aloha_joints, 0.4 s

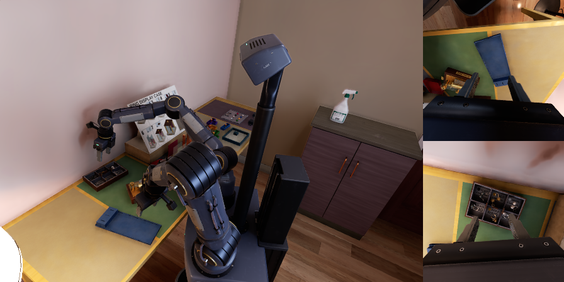R joints 26 55 44 62 -62 70 29, 650 -295 1003, 20 -3 -98, -17 -99 0, 60. L joints -28 16 10 131 -40 31 34, 333 30 1039, 28 -19 -94, 58 82 0, 60. Torso joints 585. Base. Camera 112 656 1779, 1 -84 -54, -99 -7 10
[-0.495, 0.282, 0.175, 2.290, -0.695, 0.538, 0.591, 0.54, 0.456, 0.967, 0.772, 1.090, -1.083, 1.220, 0.506, 0.54, 0.585, 0.000, 0.000, 0.000]

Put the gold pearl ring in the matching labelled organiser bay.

done
